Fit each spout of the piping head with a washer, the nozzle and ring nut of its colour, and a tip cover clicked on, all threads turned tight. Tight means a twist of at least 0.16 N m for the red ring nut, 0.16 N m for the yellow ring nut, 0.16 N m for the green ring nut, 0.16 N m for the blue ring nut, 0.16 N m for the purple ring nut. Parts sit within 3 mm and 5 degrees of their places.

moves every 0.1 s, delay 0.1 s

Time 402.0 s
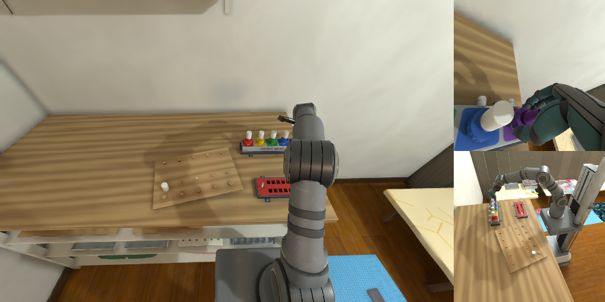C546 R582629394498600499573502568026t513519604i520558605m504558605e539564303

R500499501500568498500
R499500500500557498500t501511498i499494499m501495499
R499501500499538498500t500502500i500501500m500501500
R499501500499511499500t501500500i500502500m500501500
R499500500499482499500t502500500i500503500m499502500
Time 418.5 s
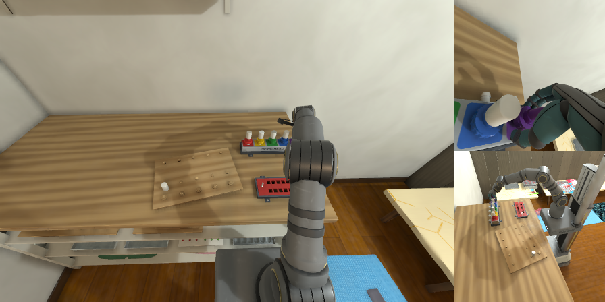C546 R581631394499600498557502582038t514513604i520564605m506564605e540563302

R501496501502431500500
R501495501502431501500
R502496502502431501500t500502500i500498500m500498500
R502496501502431502500t500504500i500496500m500495500
R502497501502433502500i500496500
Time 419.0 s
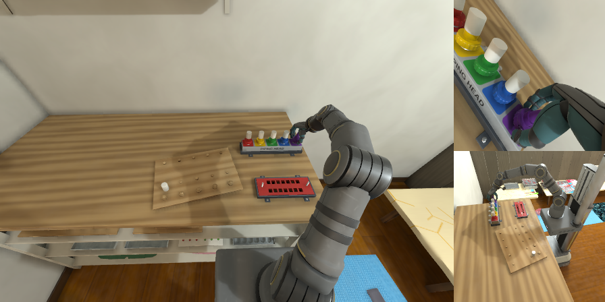C546 R581630394502600498471502596037t513514604i520564605m506564605e562566298

R503499499501449502500t500504500i500496500m500495500
R503500499501468502500t499499500i500496500m500495500
Ri500496500m500495500
Ri500496500m499500500
Rt500506500i500498500m500498499
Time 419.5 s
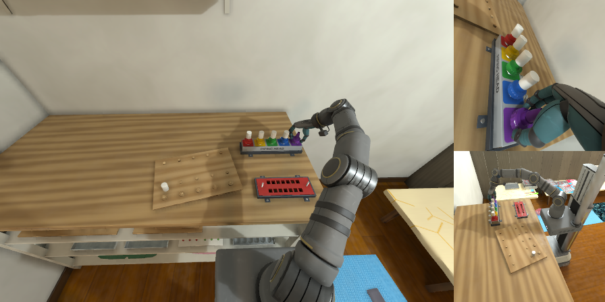C546 R581630395500600501426500567031t513514604i520559605m506558606e571583307

Rt501514498i499495499m500494498
R501501499499502500500t502520496i499492498m500491497
R500500499499516500500
R500500499499535500500t502518495i499490497m499489496
R500501499500552500500
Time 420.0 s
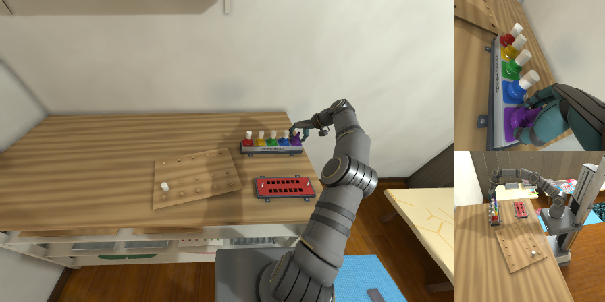C546 R581630394500600500430500571027t512518604i520558605m506558605e571582307

R500501499500562500500
R500501499500567500500t503519496
R500501498500569500500
R500501498500570500500
R500501499501570500500
